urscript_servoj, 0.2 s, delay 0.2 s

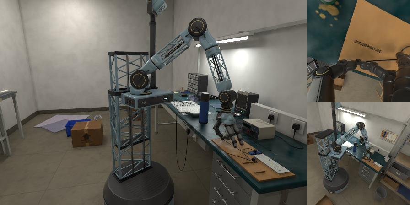R joints -43 45 -17 114 -149 -25 -170, 573 289 44, 0 1 -100, 99 -13 -1, 6, tips 0 -17 158, 30 109 169, 0 13 160, -30 109 169. Torso joints 511. Base. Camera 1114 -715 548, -76 60 -25, 62 78 0
servoj([-0.7509, 0.7890, -0.2973, 1.9950, -2.6019, -0.4359, -2.9749])
rq_move(244)
set_thumb([0.000, -0.017, 0.158])
set_index([0.030, 0.109, 0.169])
set_middle([0.000, 0.013, 0.160])
set_ring([-0.030, 0.109, 0.169])
set_torso([0.511])
set_base([0.000, 0.000, 0.0000])

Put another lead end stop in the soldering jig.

servoj([-0.8814, 0.7867, -0.4442, 1.9441, -2.5057, -0.5567, -2.5986])
rq_move(255)
set_thumb([0.000, -0.007, 0.153])
set_index([0.030, 0.098, 0.175])
set_middle([0.000, -0.002, 0.152])
set_ring([-0.030, 0.100, 0.174])
set_base([0.000, 0.000, -0.0001])
